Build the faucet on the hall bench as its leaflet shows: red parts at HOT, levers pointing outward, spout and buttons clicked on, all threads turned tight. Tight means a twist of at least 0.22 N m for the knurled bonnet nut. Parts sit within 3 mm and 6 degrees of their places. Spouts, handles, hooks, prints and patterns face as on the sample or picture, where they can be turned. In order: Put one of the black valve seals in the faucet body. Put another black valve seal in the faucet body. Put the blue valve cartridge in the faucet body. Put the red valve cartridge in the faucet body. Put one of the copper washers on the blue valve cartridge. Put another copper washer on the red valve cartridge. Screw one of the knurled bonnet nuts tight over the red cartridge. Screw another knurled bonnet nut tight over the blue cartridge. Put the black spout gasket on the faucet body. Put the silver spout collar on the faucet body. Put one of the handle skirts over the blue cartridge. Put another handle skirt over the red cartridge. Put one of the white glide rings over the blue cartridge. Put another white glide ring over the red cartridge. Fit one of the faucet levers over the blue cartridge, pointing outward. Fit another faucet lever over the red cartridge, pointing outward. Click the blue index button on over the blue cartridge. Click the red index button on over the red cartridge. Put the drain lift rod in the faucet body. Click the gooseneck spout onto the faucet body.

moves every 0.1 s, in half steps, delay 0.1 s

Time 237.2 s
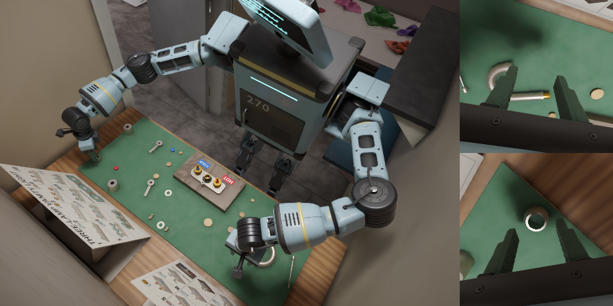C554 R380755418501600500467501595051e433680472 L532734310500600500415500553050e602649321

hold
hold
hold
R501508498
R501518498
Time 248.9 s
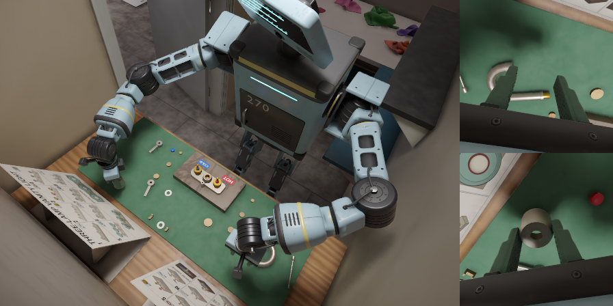C554 R415750386500600500467500595041e435682460 L532734310500600501415500553050e602649321

R603466516
R603466516
R603466516
R603466516
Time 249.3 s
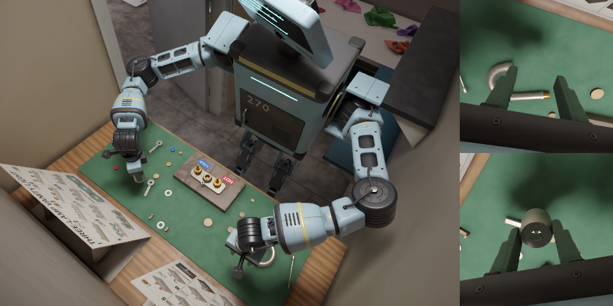C554 R436743390500600500467500595041e433682467 L532734310500600501415500553050e602649321

R602466518e499494497
R602466518
R603464516
R603466516
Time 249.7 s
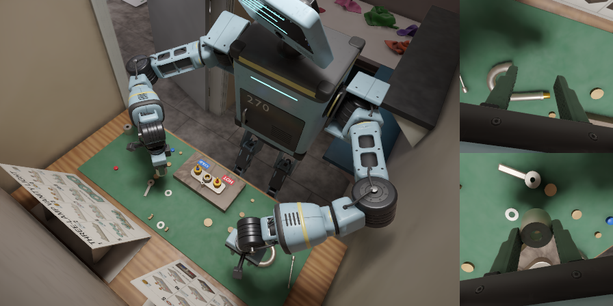C554 R460734394500600500468500595041e434681466 L532734310500600500415500553050e602649321

R603466516
R598468516
R588474514
R571482511
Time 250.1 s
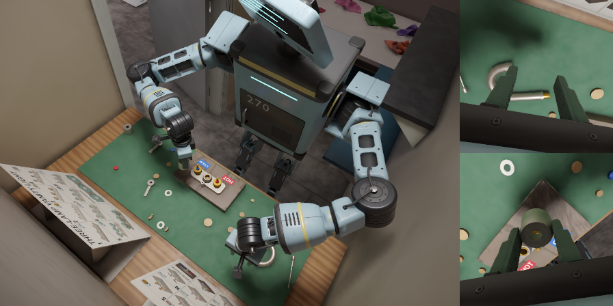C554 R482727398500600500467500595041e436684457 L532734310500600501415500553050e602649321

R544500506
R520514503
R506514501
R502504501
